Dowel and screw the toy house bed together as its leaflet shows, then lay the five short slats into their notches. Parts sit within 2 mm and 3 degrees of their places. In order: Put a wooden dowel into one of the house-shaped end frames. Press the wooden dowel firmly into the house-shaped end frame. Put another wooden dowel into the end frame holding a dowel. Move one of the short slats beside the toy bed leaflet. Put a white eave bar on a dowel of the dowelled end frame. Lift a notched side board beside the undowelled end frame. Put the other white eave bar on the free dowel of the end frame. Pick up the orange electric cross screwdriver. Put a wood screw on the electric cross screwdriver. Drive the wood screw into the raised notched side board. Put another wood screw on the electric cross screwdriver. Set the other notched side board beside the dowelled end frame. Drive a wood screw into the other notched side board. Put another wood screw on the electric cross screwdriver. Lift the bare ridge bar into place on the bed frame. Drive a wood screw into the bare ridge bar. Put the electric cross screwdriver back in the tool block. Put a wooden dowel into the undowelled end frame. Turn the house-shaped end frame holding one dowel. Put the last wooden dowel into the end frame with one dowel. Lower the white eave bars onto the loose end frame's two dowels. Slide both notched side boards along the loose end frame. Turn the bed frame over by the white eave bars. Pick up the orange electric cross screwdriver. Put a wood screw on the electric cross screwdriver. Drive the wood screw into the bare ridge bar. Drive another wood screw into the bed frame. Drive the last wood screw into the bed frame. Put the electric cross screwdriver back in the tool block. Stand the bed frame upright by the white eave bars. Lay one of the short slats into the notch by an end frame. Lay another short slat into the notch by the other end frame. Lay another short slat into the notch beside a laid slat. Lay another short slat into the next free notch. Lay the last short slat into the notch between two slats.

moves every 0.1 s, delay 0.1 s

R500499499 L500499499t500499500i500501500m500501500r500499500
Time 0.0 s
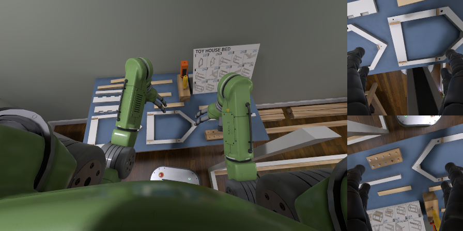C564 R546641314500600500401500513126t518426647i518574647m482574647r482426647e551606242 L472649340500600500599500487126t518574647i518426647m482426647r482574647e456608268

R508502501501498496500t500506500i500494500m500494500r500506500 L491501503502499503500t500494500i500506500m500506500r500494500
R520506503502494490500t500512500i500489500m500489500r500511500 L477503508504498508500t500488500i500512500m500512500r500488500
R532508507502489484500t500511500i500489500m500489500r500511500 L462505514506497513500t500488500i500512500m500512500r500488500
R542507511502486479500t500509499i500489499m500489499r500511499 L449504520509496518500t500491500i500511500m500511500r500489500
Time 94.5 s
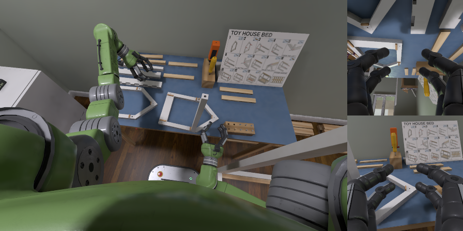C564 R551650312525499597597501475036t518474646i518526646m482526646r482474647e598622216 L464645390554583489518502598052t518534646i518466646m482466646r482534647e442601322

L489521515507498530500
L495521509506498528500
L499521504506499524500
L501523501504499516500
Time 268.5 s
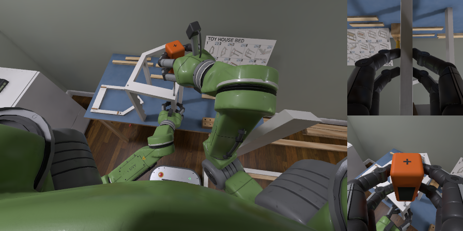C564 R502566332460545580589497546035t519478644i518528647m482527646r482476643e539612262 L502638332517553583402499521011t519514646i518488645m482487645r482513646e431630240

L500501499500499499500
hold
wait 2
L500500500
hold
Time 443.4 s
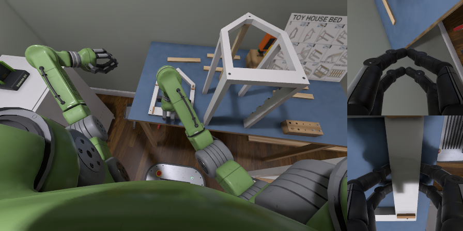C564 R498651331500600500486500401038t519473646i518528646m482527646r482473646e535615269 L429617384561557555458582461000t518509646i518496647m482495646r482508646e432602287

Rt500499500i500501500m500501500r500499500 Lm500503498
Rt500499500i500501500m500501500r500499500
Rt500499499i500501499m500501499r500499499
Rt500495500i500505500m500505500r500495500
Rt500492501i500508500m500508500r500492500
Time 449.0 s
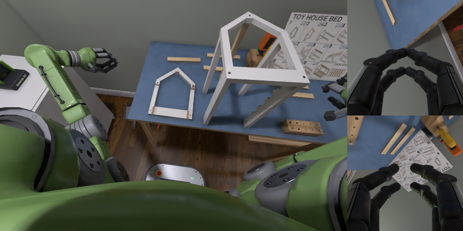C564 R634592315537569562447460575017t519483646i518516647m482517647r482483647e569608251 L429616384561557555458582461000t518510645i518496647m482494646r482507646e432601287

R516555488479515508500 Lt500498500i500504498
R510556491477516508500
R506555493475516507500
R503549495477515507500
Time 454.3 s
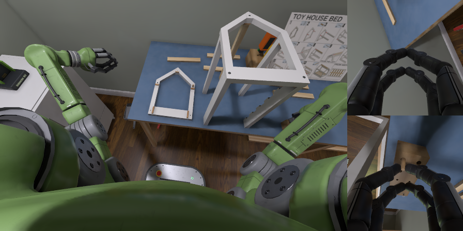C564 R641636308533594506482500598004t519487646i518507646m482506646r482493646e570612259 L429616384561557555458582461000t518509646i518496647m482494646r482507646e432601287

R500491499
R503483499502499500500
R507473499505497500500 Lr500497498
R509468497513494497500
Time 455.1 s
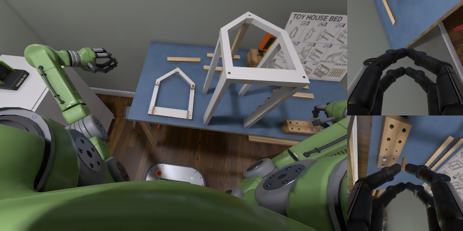C564 R645612309539582542467470589004t519487646i518507646m482506646r482493646e571610254 L429616384561557555458582462000t518509646i518496647m482494646r482507646e432601287

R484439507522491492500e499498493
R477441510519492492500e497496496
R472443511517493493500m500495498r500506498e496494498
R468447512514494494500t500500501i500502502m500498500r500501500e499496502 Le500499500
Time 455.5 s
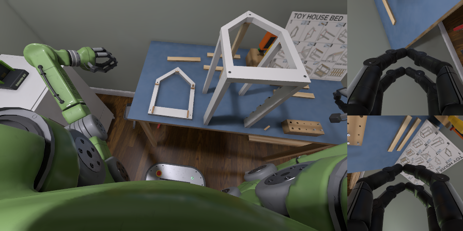C564 R636582314540557572450448569000t519489646i518504645m482506646r482493646e569608250 L429616384561557555458582461000t518509646i518496647m482494645r482507645e432601287

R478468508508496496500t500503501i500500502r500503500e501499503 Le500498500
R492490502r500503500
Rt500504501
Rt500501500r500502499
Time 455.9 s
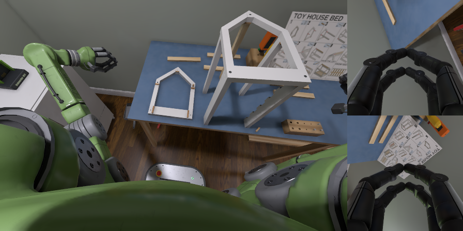C564 R630573316540550577446446564000t519491647i518506647m482507647r482493647e570607250 L429615384561557555458582461000t518509646i518496647m482494645r482507645e432600287

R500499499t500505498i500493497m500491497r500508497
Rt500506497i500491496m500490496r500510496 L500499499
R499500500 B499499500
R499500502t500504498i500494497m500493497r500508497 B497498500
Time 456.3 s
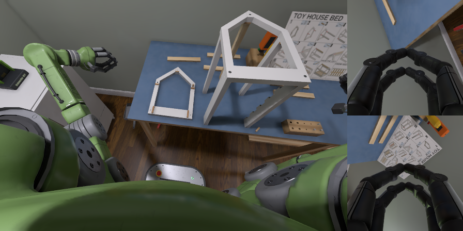C564 R630573316540550577446446564000t519493647i518505647m482506647r482494647e570607250 L429616384561557555458582461000t518509646i518496647m482494645r482507645e432600287

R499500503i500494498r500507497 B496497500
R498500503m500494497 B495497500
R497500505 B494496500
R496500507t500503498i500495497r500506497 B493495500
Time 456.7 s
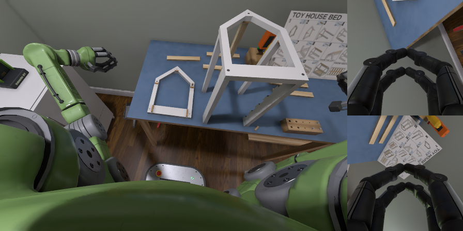C564 R628573318540550577446445564000t519492647i518505647m482506647r482494647e569607251 L429615384561557555458582461000t518509646i518496647m482494645r482507645e432600288

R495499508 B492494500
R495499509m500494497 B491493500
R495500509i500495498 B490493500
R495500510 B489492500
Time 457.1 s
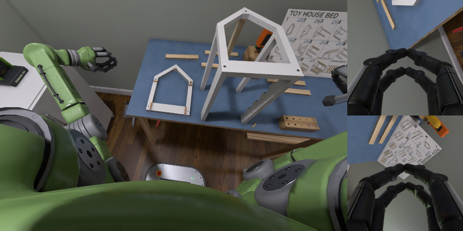C564 R626573323540551577446446564000t519492646i518504646m482506647r482494647e569607253 L429615384561557555458582461000t518509646i518496647m482494645r482507645e432600287

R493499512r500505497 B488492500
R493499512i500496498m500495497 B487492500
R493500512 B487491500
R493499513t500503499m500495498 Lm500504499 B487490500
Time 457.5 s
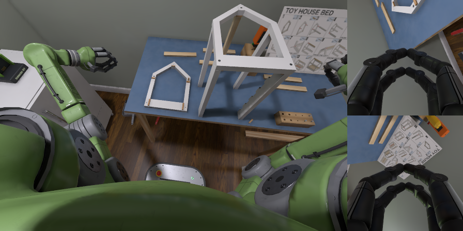C564 R624573328540551577446446564000t519492646i518505646m482506646r482494646e568608256 L429615384561557555458582461000t518509646i518496647m482494645r482507645e431600288

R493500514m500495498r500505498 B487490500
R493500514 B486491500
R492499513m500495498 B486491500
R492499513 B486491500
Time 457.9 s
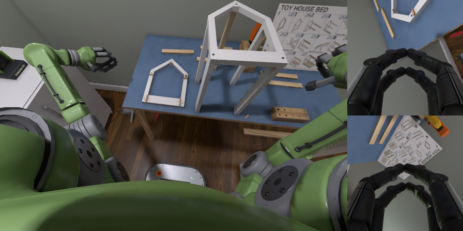C564 R620573335540551577446446564000t519492646i518505646m482506646r482494646e568607259 L429615384560557555458582461000t518509646i518496647m482495646r482508646e432600287

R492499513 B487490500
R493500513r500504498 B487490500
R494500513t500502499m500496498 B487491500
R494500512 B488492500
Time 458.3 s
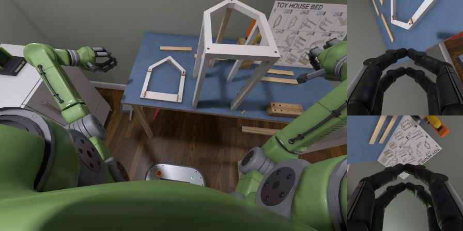C564 R617573341540551577446446564000t519492646i518505646m482506646r482494646e567607262 L429615384561557555458582461000t518509646i518496647m482495646r482508646e431600288

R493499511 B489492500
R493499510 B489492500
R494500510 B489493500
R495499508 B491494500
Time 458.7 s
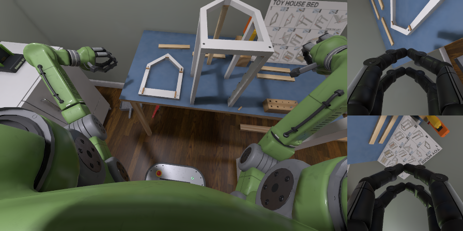C564 R614573346540551577446446564000t519492646i518505646m482506646r482494646e567607265 L429616384561557555458582461000t518509646i518496647m482495646r482508646e432600288

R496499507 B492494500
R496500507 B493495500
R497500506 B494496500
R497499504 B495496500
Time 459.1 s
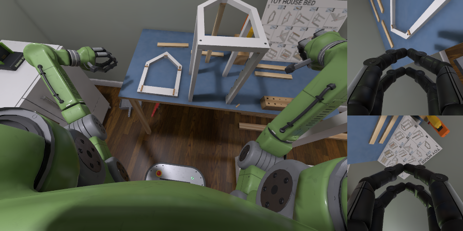C564 R612573350540550577446446564000t519492646i518505646m482506646r482494646e566606267 L429615384560557555458582461000t518509646i518496647m482495646r482508646e432600288

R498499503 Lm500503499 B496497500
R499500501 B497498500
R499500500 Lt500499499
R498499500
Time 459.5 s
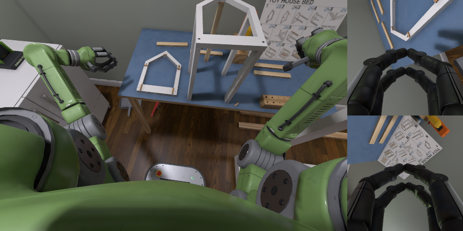C564 R612573351540550577446445564000t519492646i518505646m482506646r482494646e566606267 L429615384561557555458582461000t518509646i518496647m482495646r482508646e432600287

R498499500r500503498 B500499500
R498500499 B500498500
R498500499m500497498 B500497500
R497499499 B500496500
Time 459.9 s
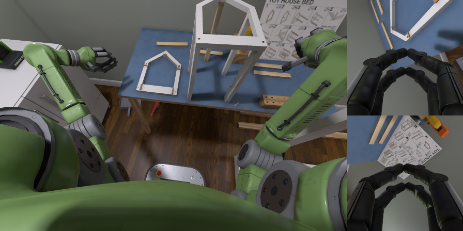C564 R611573351540550577446446564000t519492646i518505646m482506646r482493646e566606267 L429616384561557555458582461000t518510645i518496646m482495646r482508646e432600287

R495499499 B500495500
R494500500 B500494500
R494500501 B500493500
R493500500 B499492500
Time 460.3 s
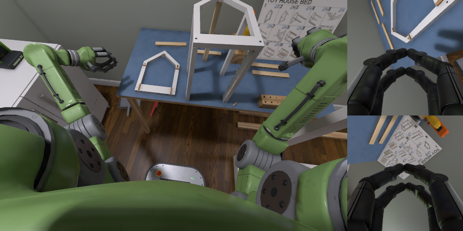C564 R608573352540550577446446564000t519492646i518505646m482506646r482493646e565606267 L429615384561557555458582461000t518510645i518496646m482495646r482508646e432600287

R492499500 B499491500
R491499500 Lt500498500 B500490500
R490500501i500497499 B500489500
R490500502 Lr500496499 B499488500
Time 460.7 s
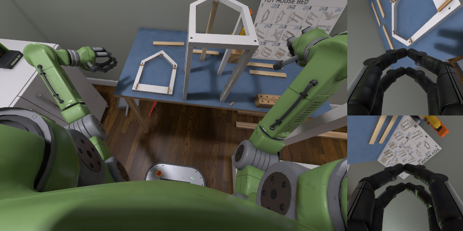C564 R604573353540550577446445564000t519492646i518505646m482506646r482493646e563607268 L429615384561557555458582462000t518509646i518496646m482495646r482508646e431600287

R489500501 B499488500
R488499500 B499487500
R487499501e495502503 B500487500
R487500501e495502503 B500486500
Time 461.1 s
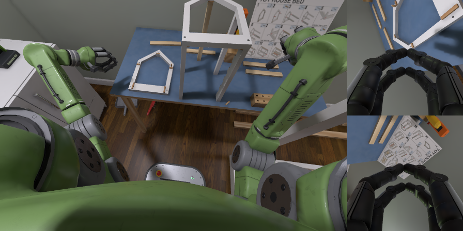C564 R598572354540550577446445564000t519492646i518505646m482506646r482493646e561607268 L429615384561557555458582461000t518509646i518496647m482494646r482507646e432600287

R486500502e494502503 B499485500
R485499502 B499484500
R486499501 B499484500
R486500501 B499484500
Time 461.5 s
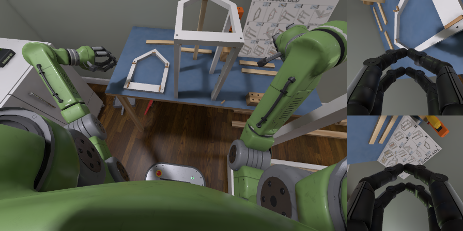C564 R592572355540550577446446564000t519492646i518505646m482506646r482493646e558607269 L429614384561557555458582461000t518509646i518496647m482494646r482507646e432600287

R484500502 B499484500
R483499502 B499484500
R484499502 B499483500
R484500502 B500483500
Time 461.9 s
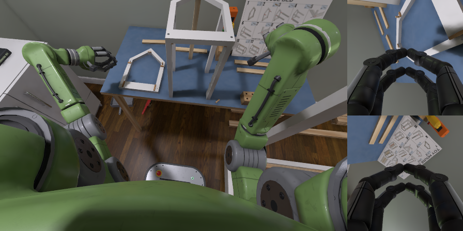C564 R585572356540550577446446564000t519492646i518505646m482506646r482493646e555607269 L429615384561557555458582461000t518509646i518496647m482494646r482507646e432600287

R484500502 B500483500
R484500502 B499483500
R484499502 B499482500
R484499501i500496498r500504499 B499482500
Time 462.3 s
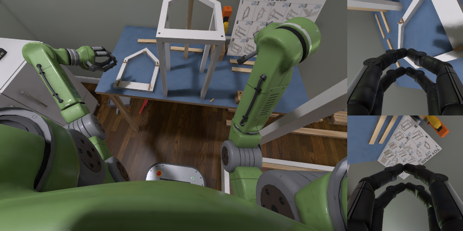C564 R578572357540550577446446564000t519492646i518505646m482506646r482493646e552606270 L429615384561557555458582461000t518509646i518496647m482494646r482507646e431600287

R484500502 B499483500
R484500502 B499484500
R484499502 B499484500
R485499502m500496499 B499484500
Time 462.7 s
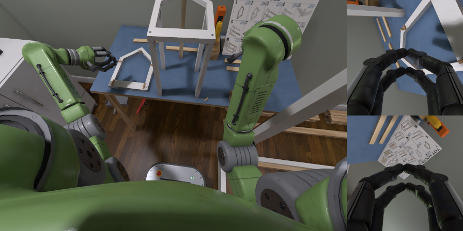C564 R570572359540550577446446564000t519492646i518504646m482507646r482494646e549606271 L429615384561557555458582461000t518509646i518496647m482494646r482507646e432600287

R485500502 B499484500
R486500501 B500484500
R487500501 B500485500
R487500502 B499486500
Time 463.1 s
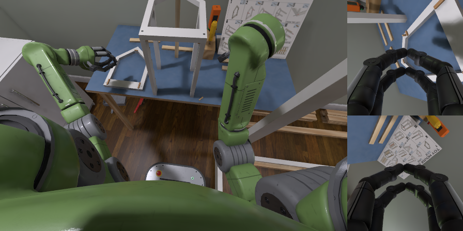C564 R564572360540550577446445564000t519492646i518504646m482507646r482494646e546605271 L429614384561557555458582461000t518509646i518496647m482494646r482507646e431600287

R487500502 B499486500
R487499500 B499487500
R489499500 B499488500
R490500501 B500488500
